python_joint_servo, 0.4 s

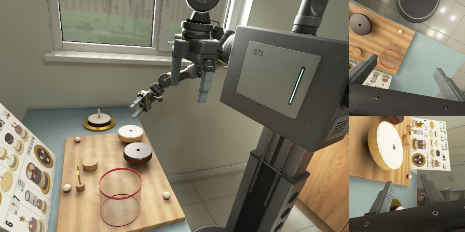R joints -53 49 35 90 -30 41 123, 300 -582 130, 84 45 -31, 27 15 95, 52. L joints 149 -9 -119 106 -33 46 -146, 383 -53 449, 0 0 -100, 0 100 0, 110. Torso joints 833. Base. Camera 695 352 615, -52 -74 -43, -84 52 12
right.servo_j([-0.928, 0.855, 0.618, 1.566, -0.523, 0.718, 2.152])
right.gripper.move(0.052)
left.servo_j([2.597, -0.162, -2.080, 1.843, -0.581, 0.795, -2.557])
left.gripper.move(0.110)
torso.move(0.833)
base.move(0.000, 0.000, 0.000)

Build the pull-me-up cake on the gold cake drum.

right.servo_j([-0.929, 0.842, 0.548, 1.561, -0.537, 0.915, 2.049])
